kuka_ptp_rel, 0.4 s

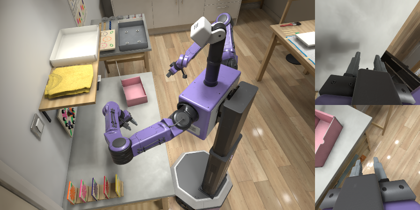R joints 143 47 19 135 -116 -51 111, 480 -241 123, 57 -1 -82, -2 -100 0, 34. L joints 117 75 49 114 -36 -88 29, 390 274 110, -24 -37 -90, -39 -81 44, 40. Torso joints 745. Base. Camera -260 745 1150, 45 -50 -74, -78 -62 -6

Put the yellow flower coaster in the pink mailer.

L: PTP_REL {A1 6.30, A2 14.67, A3 -1.80, A4 2.00, A5 -1.45, A6 -24.68, A7 0.13}
